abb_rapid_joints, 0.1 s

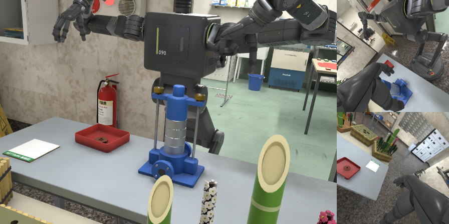R joints 113 96 -69 140 -86 91 -136, 291 -338 324, 0 0 -100, 100 0 0, 96, tips 15 -12 123, 21 106 124, 4 106 125, -13 107 122, -28 104 102. L joints 133 73 -114 91 139 -99 -78, 364 363 327, 1 0 -100, 24 97 0, 81, tips 15 1 124, 24 -94 125, 7 -95 125, -10 -41 66, -22 -39 59. Torso joints 276. Base. Camera 1184 612 455, -83 -45 -31, -50 86 7
T_ROB_R: MoveAbsJ [113.2,96.4,-69.5,140.2,-85.9,90.9,-135.8], vmax, fine, tool0;
T_ROB_R: g_MoveTo 96.0;
T_ROB_R: Set_thumb [15.0,-12.1,123.1];
T_ROB_R: Set_index [21.1,105.6,124.2];
T_ROB_R: Set_middle [4.0,106.3,125.3];
T_ROB_R: Set_ring [-12.5,106.7,121.6];
T_ROB_R: Set_little [-28.1,104.4,102.2];
T_ROB_L: MoveAbsJ [133.1,72.6,-113.6,91.3,139.0,-99.0,-78.4], vmax, fine, tool0;
T_ROB_L: g_MoveTo 80.6;
T_ROB_L: Set_thumb [15.4,1.1,124.0];
T_ROB_L: Set_index [23.8,-94.4,125.3];
T_ROB_L: Set_middle [6.5,-94.6,124.9];
T_ROB_L: Set_ring [-10.0,-40.6,65.8];
T_ROB_L: Set_little [-21.7,-39.5,59.4];
Set_torso [275.7];
Set_base [0.0,0.0,0.0];

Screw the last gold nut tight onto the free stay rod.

T_ROB_R: MoveAbsJ [113.1,96.4,-69.5,140.2,-86.0,90.8,-135.8], vmax, fine, tool0;
T_ROB_R: Set_thumb [14.9,-12.0,123.1];
T_ROB_L: MoveAbsJ [138.4,82.9,-111.4,98.0,135.6,-100.9,-66.6], vmax, fine, tool0;
T_ROB_L: g_MoveTo 80.7;
T_ROB_L: Set_thumb [15.5,1.0,124.1];
T_ROB_L: Set_index [23.7,-94.5,125.3];
T_ROB_L: Set_middle [6.5,-94.4,124.9];
T_ROB_L: Set_ring [-10.0,-40.6,65.9];
T_ROB_L: Set_little [-21.6,-39.5,59.5];
Set_base [0.1,0.1,0.0];
